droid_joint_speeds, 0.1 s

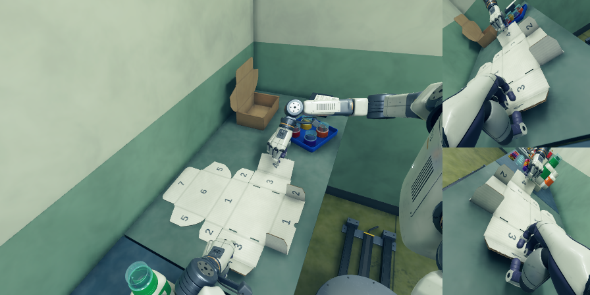R joints 32 51 -39 90 98 -69 -68, 501 -240 830, 2 13 -99, 11 98 14, 10, tips 17 30 102, 18 67 107, 6 43 75, -10 40 66, -21 39 60. L joints 34 56 -46 94 101 -61 -64, 491 234 830, 2 -13 -99, -17 98 -13, 11, tips 17 -29 102, 17 -67 108, 6 -44 74, -10 -40 66, -21 -39 59. Torso joints 702. Base. Camera 283 508 1564, 43 -64 -64, -87 -49 -9

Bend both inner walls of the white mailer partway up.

[0.01, -0.01, 0.00, -0.01, 0.00, 0.00, 0.00, 0.89, 0.003, -0.011, 0.020, 0.000, 0.000, 0.000, 0.000, 0.000, 0.000, 0.000, 0.000, 0.000, 0.000, 0.000, 0.000, 0.00, 0.00, 0.00, -0.01, 0.00, 0.00, 0.00, 0.91, 0.000, 0.000, 0.000, 0.000, 0.000, 0.000, 0.000, 0.000, 0.000, 0.000, 0.000, 0.000, 0.000, 0.000, 0.000, -0.001, 0.000, 0.000, 0.00]
